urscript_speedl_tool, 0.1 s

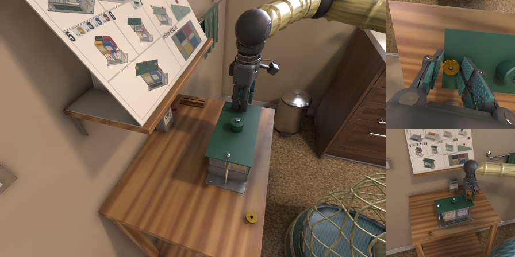R 140 407 518, 1 100 1, -52 2 -85, 37. Camera 581, -5 71 70, 100 7 0

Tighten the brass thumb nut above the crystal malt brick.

speedl(in_tool([0.003, -0.004, 0.000, 0.00, -0.01, -1.91]), a=5)
rq_move(171)
